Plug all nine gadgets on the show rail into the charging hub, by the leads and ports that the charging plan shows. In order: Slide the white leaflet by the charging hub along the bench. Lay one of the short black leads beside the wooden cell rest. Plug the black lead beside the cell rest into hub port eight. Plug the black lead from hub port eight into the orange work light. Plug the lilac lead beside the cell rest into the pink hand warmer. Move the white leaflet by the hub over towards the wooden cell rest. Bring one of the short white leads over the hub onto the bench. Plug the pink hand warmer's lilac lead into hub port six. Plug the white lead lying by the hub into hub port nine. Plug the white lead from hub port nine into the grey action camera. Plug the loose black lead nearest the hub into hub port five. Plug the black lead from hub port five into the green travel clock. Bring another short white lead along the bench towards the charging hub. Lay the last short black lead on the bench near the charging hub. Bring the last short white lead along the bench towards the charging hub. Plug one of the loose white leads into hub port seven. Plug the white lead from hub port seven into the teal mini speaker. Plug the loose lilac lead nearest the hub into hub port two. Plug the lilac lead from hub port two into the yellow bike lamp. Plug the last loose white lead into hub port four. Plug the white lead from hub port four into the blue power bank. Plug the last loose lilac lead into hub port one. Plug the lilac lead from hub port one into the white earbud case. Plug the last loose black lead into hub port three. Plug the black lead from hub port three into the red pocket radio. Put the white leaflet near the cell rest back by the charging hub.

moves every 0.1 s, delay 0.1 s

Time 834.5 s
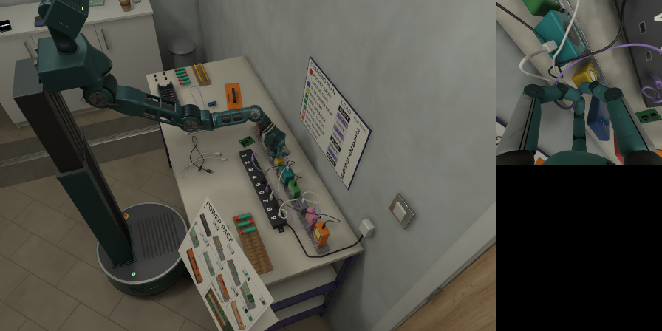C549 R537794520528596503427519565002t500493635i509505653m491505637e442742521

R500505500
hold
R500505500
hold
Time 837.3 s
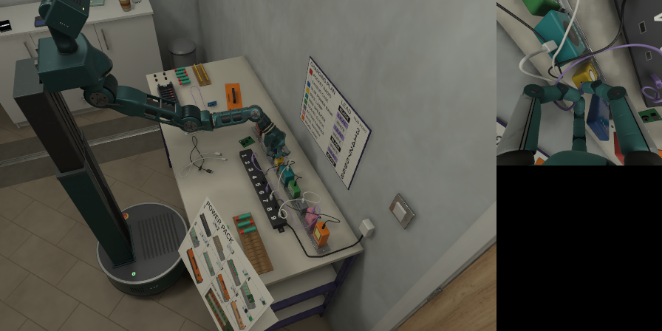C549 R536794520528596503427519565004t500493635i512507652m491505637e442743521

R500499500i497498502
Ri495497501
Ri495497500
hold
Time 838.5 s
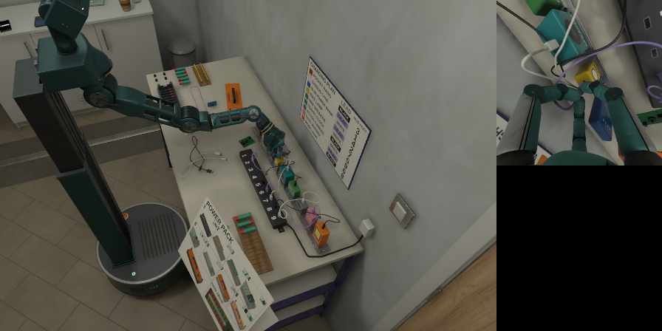C549 R537794520533594503430523567003t500493635i510506653m491505637e440745522

hold
R499499500
R498499499
hold
R499501499
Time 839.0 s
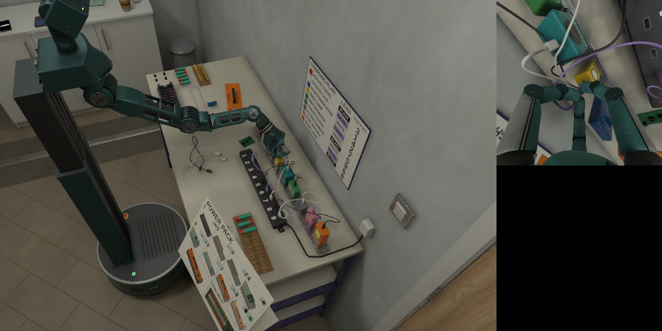C549 R537794520533594503430523567003t500493635i510506653m491505637e440745522

hold
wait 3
R499501500
R499502500
R499502500
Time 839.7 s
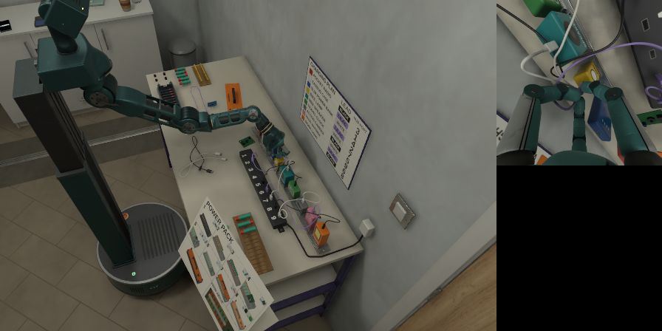C549 R537794520533594503430523567003t500493635i510506653m491505637e440746522

R500503500
R500504500
hold
R500504499
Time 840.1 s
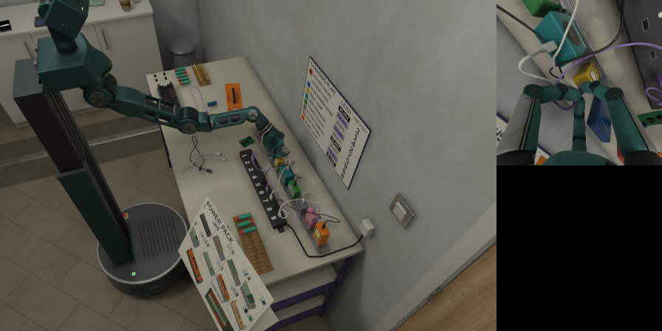C549 R536795520533594503430523567003t500493635i510506653m491505637e440746522

hold
hold
R499502500
R499499500500499500500
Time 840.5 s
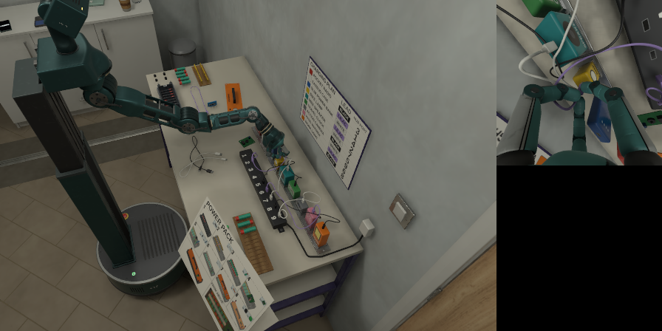C549 R537795520533594503430523567003t500493635i510506653m491505637e440746522

R500499499500495500500
R500499499500491500500i501500499
R500499499500488500500i501501498
R500500499500488500500
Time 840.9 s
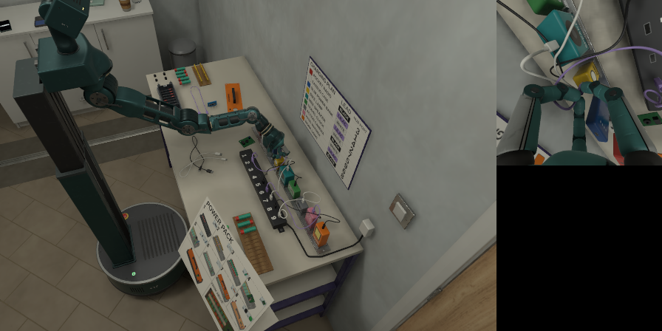C549 R536794520533594505426523563003t500493635i510506653m491505637e439748520

R500501499i501500498
R499503499i500500501
R499504500
R499505500
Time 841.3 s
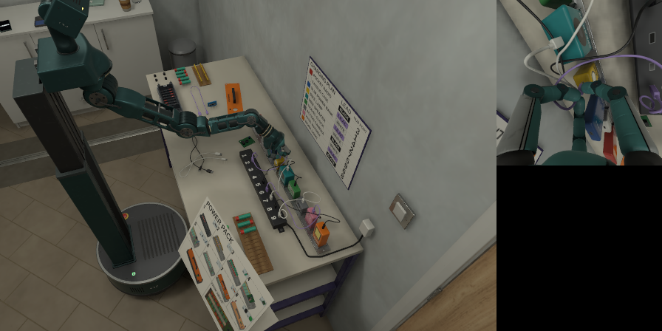C549 R536795520532594508419523554004t500493635i511506651m491505637e438749519

hold
R500504500500500501500
hold
hold
